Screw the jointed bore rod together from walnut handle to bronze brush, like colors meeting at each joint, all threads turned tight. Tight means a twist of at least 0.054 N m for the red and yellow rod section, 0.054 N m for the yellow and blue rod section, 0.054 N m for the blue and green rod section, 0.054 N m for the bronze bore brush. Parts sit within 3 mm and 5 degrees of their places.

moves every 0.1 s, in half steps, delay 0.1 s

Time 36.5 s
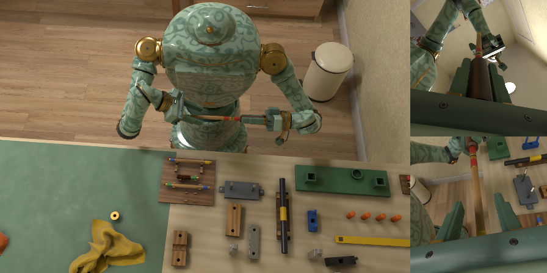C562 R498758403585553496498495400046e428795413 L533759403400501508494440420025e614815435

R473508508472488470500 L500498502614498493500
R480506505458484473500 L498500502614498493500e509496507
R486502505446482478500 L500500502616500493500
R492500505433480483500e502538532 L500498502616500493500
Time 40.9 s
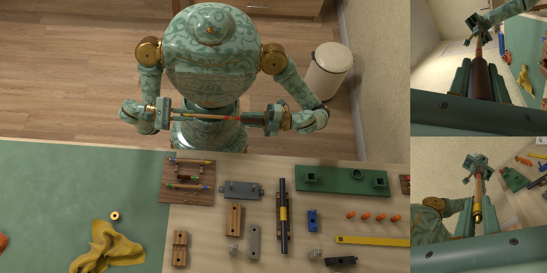C562 R493759405600501493494552415012e444826434 L533759402400499507496587450025e621810438

R500498502614500491500e544494495 L500498502386500505500e479514492
R500498502616500491500 L500500502386500505500
R500498500616500491500e524496498 L500500502384500505500
R500498500614500491500e506500500 L500500502384500505500
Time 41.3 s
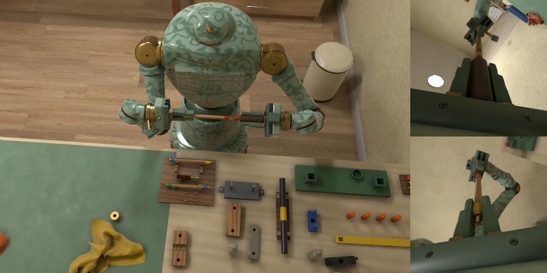C562 R493759405600500494499599486012e453825433 L533759403400499507493517402025e617814437

R500498502614500491500e498502500 L498500502384500505500
R500498502616500491500e498502500 L500500502384500507500
R500498502616500491500e498502502 L500500500384500507500
R500498502614500491500e500500502 L500498500384500507500
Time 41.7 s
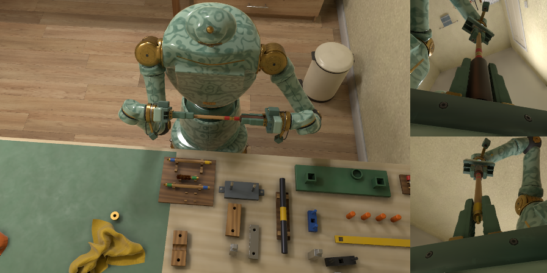C562 R493759405600500494504574567012e454825433 L533759403400500508494435424025e614816436

R500498502616500491500e502500502 L500498500384498507500
R500500502616498491500e502502500 L500498500384498509500
R500500502608500492530e498502500 L500498498392498508500
R500498502566500495500 L500498498432496505500
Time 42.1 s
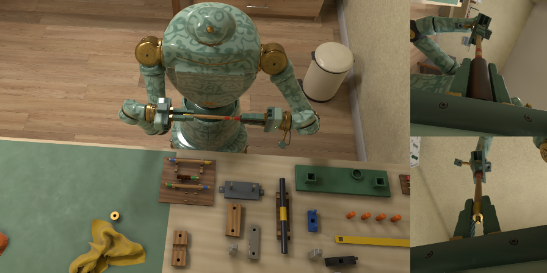C562 R493759405600500493507496600013e454825433 L533759403400501509499400501025e612817434

R500498502522498498500
hold
R500500500492500501500 L500498502508502501500
R500500502452502504500 L500498502548502498500
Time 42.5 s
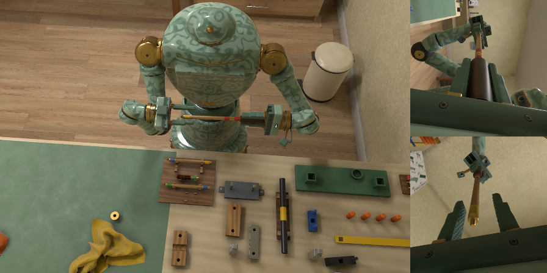C562 R493759405600500494506477597042e454825433 L533759402400501507501402520025e611817434

R500500502408500507500 L500498502590500495500
R498498502390500506500 L498498502608500494500
R498498500388500506500e462504507 L498500502612500494500e504498502
R500498502386500509500 L500498502614500493500
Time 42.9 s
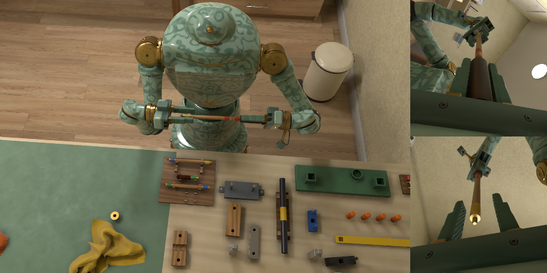C562 R493759405600500494506543590042e447826434 L533759403400500507496411455025e613816435

R500498502386500509500e464500505 L500498500614500493500
R500500502386500507500 L500498500614500493500
R500500502386500507500 L500498502614500493500
R500500502388500506500e466498505 L500500502612500494500e510494505
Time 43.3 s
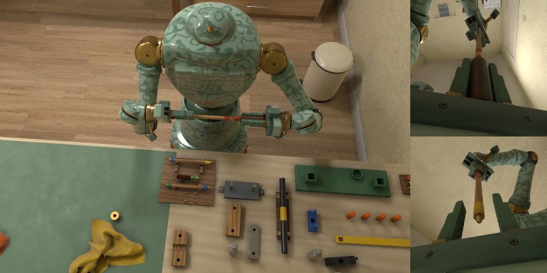C562 R493759405600500494502597526042e439826435 L533759403400500507493477403025e615815436

R500498502386500507500 L500500502612500494500
R500498500386502507500e470496504 L500498500614500493500
R500498502388502506500 L500498502614500493500
R498500502388500508500e472496504 L500498502614500493500
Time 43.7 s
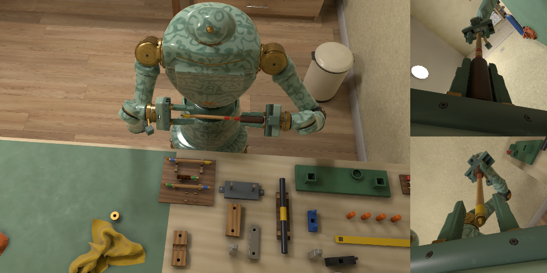C562 R493759405600500494496582444042e431825436 L533759402400500507494559419025e618813437

R498500502386500509500 L500498502612500492500
R500498500386500507500 L500498500612500492500e516486505
R500498502388500506500e478494504 L500498500612500494500
R500500502386500507500 L500500502614500493500
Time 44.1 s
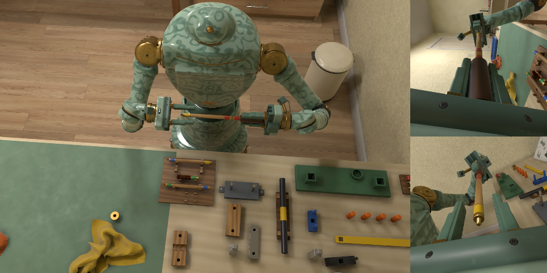C562 R493759405600500494494511401042e425824437 L533759403400500507499600492025e622809438

R500500500386500509500e478494504 L500498502614500493500
R500498500386500509500 L500498502614500493500
R500498502386500507500 L500498502612500494500
R500500502388500506500e484496505 L500500502612500494500
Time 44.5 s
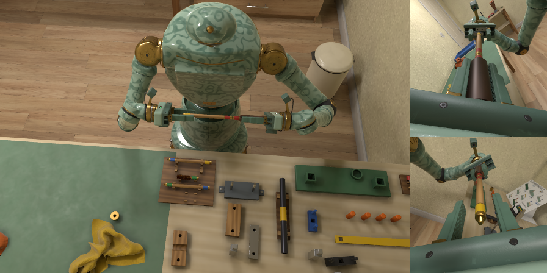C562 R493759405600500493495431428042e420822438 L533759403400500507505570571025e627805440

R500500502388500506500 L500498502612500494500
R500498502386500509500 L500498502612500494500
R498498502394500508500e486494501 L500500500604500494500e521468506
R498498500434500503500 L500500500566500495500
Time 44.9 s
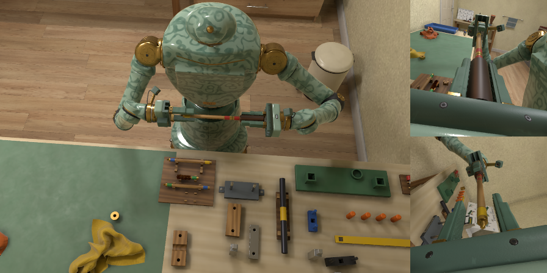C562 R493759405600500493501400504042e415821439 L533759403400500506506493600025e632797442

R500500500 L502498502524500498500
R500500502498500500500 L500498502
hold
hold
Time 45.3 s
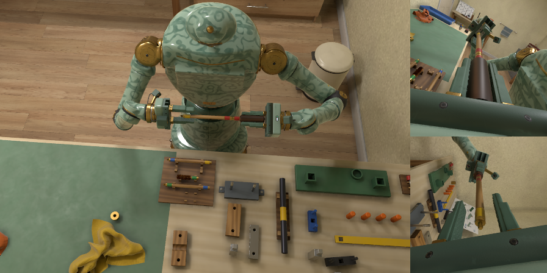C562 R493759405600500494501403523042e415821439 L533759403400501506506473596025e634794443

hold
R502498496500498500500
R503496492500496502500
R503496492500496502500
R502498494500496502460
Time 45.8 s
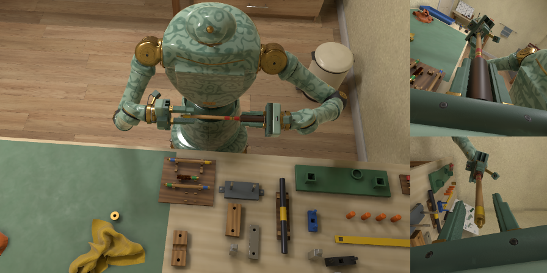C562 R493759404600500495501403523042e415820438 L533759403400500506506474596025e634794443

R500498496500498500460
R500498500500500500476
hold
R500500502508500499500 L500498502492500501500
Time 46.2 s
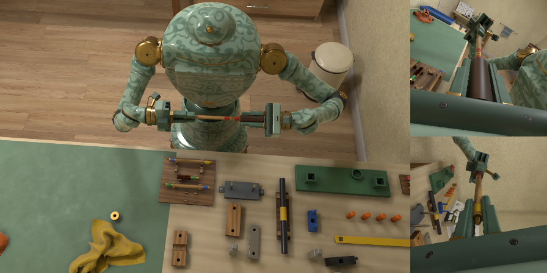C562 R493759403600501497502403523012e415819437 L533759402400501506506474596025e634794443

R500500502548502498500 L500498502450500504500
R500500506592504495500e512510503 L500498502406502507500
R500500506612504496500 L500498502388502506500
R500500506614504493500e516512505 L500498500386500507500
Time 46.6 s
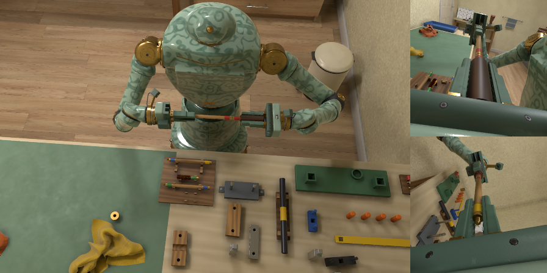C562 R493759403600501496500401487012e417820437 L533759403400500507507511599025e632798442

R501500508616504493500 L500498502386500509500
R501500508616504493500e520512502 L500500502386498509500e471536492
R500502504616502493500e524512500 L500500500384498507500
R500500500616502493500 L500498498384498507500
